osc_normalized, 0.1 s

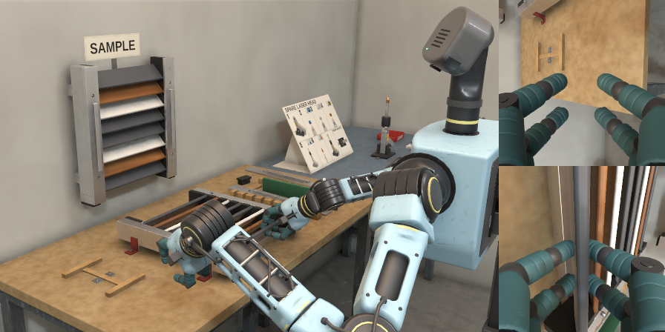R 546 -85 82, 80 -1 -60, 60 0 80, 4, tips 19 -12 130, 19 8 130, -19 8 130, -19 -12 130. L 458 385 190, 64 -40 -65, -71 -1 -70, 26, tips 19 21 131, 19 -21 131, -19 -21 131, -19 21 131. Base. Camera -210 1131 694, 54 -79 -29, -83 -56 1

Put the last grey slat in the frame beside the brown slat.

[0.028, -0.001, -0.028, 0.000, 0.000, 0.000, 1.00, 0.000, 0.000, 0.000, 0.000, 0.000, 0.000, 0.000, 0.000, 0.000, 0.000, 0.001, -0.007, 0.000, 0.000, 0.000, 0.000, 0.000, 0.000, 0.54, 0.000, 0.000, 0.000, 0.000, 0.000, 0.000, 0.000, 0.000, 0.000, 0.000, 0.000, 0.000, 0.000, 0.000, 0.000]
